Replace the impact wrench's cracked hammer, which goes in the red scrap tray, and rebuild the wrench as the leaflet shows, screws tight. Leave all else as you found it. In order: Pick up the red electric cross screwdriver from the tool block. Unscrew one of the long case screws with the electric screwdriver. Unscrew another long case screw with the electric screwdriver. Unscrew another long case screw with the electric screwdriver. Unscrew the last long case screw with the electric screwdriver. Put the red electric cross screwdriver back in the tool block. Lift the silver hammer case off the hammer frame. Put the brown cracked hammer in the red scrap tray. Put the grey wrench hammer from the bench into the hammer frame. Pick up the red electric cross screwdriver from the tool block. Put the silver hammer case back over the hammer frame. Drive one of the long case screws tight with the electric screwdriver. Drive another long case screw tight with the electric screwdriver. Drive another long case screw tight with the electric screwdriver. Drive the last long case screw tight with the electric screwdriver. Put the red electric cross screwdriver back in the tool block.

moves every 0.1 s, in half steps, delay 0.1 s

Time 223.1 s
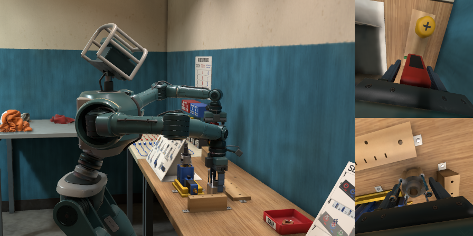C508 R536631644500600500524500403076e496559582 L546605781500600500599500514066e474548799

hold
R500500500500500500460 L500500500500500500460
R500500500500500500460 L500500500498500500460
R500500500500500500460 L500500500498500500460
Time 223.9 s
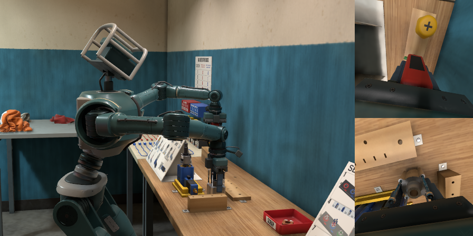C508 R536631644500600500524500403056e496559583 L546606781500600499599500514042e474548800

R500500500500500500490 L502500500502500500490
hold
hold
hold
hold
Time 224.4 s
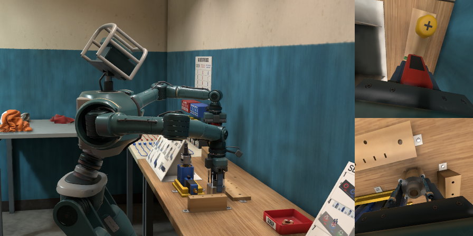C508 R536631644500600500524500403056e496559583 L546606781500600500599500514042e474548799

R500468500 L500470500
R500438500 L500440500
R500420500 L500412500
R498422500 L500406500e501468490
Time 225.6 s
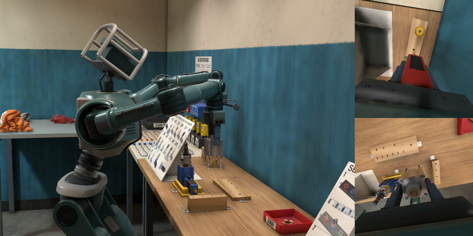C508 R532581650500600500523500403056e492536586 L546581781500600500599500514042e475540797

R478396531e492448535
R471404540e493452539
R459422558e496456545
R449444573e496462551
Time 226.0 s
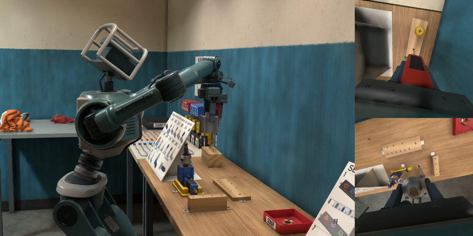C508 R526561658500600500523500403056e491526595 L546581781500600500599500514042e475540797

R442470584e499470555
R439488587e501478554
R439508587e503484554
R442526582e507492552
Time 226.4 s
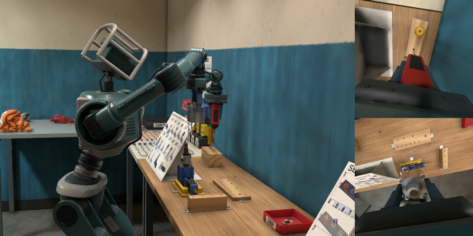C508 R513558676500600499523499403056e491521606 L546581781500600500599500514042e475540797

R458558562e512510533
R476584535e518526514
R492592513e520534497
R499584504e519532493
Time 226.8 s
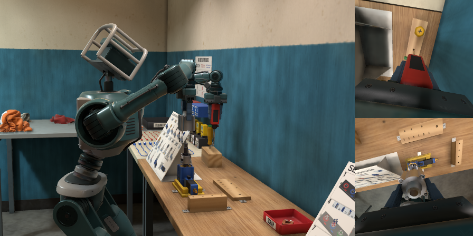C508 R507574685500600499523499403056e494525611 L546581781500600500599500514042e475540797

R498568500e515528494
R500554498e511522495
R500546498e510520497
R500542500e508518499
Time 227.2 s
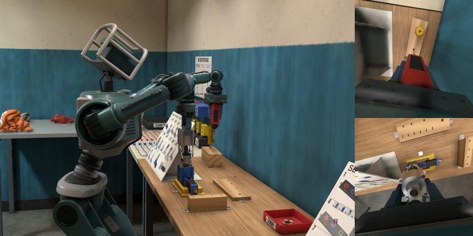C508 R507588685500600500523500403056e497530610 L546581781500600500599500514042e474540797

R500528500e504510499
hold
hold
hold
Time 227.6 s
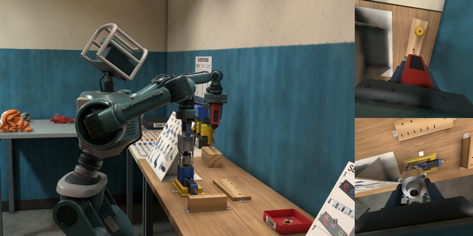C508 R507590685500600500523500403056e497531610 L546581781500600500599500514042e475540797

hold
R502510500
R502522500502498500500
R500530500
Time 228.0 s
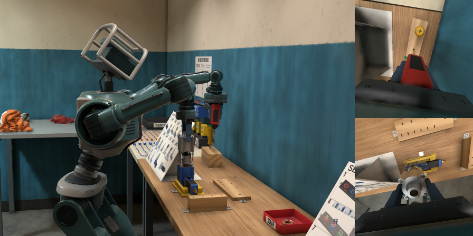C508 R507593685500600500524500403056e498533610 L546581781500600500599500514042e475540797

R500526500
R500526500
R500526502
R498526500
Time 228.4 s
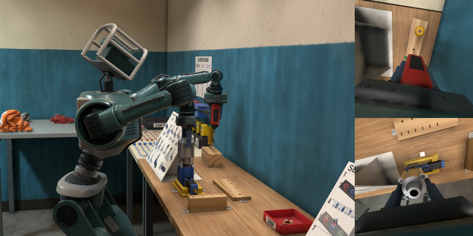C508 R507599685500600501524501403056e499536610 L546581781500600500599500514042e475540797

R498526500
R500526500
R500526500
R500526498
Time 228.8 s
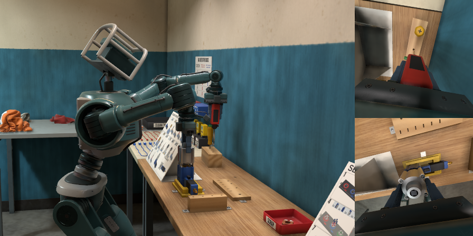C508 R507605685500600501524501403056e500538610 L546581781500600500599500514042e475540797

R498524500
R498514500
hold
hold
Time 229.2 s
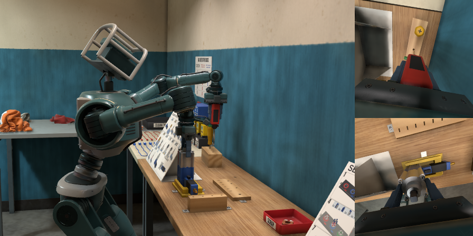C508 R507608685500600500524500403056e501540611 L546581781500600500599500514042e475540797

R500502498500500500520
hold
hold
hold
hold
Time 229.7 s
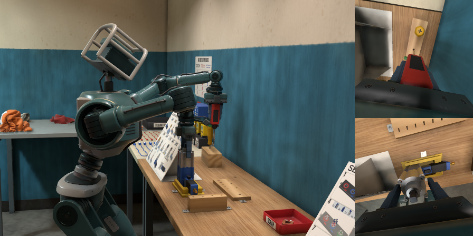C508 R507608685500600500524500403076e501540611 L546581781500600500599500514042e475540797

hold
R500488500 L496494484500506500500
R500468500 L491490459500514500500
R500450500e490470499 L487486429500522500500
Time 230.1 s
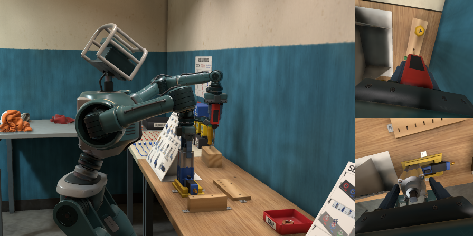C508 R507606685500600500524500403076e500539610 L546580779500600500599500511042e475540796

R500444500 L484482407500528500500
R504446498501498494513 L481480396500532500500
R507448495506494487500 L480482394498532500500e519476475
R515450494513490474500 L480482394498532500500e522472469
